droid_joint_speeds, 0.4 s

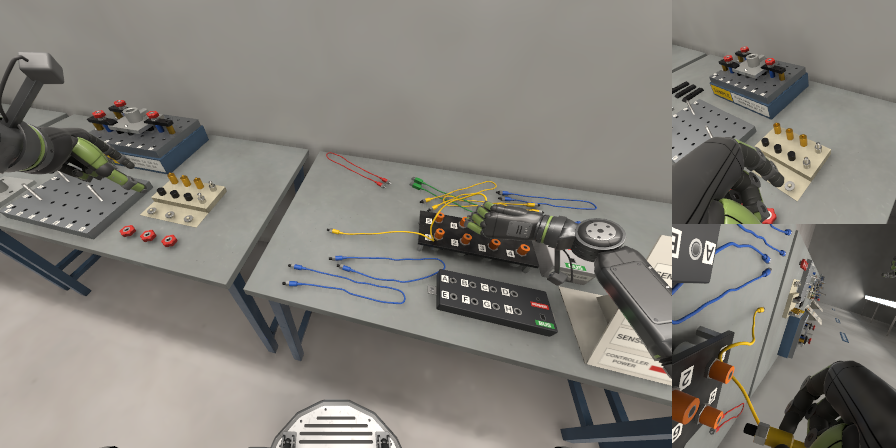R joints 13 56 -10 87 118 -50 -143, 551 -353 151, 90 13 -41, -14 99 1, 2, tips 18 34 106, 19 57 107, 7 45 63, -10 43 56, -21 42 51. L joints 38 64 -5 121 57 -96 76, 471 363 337, 30 -36 -88, -76 -64 0, 48, tips 15 -4 124, 15 -90 125, 7 -44 75, -10 -40 66, -21 -39 59. Torso joints 451. Base. Head 0 48. Camera 101 0 618, 67 0 -74, 0 -100 0

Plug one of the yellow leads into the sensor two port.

[0.00, -0.04, 0.00, -0.05, -0.01, -0.02, -0.05, 1.00, 0.000, 0.000, 0.000, 0.000, 0.000, 0.000, 0.000, 0.000, 0.000, 0.000, 0.000, 0.000, 0.000, 0.000, 0.000, 0.00, 0.00, 0.00, 0.00, 0.00, 0.00, 0.00, 0.50, 0.000, 0.000, 0.000, 0.000, 0.000, 0.000, 0.000, 0.000, 0.000, 0.000, 0.000, 0.000, 0.000, 0.000, 0.000, 0.000, 0.000, 0.000, 0.000, 0.00, 0.00]
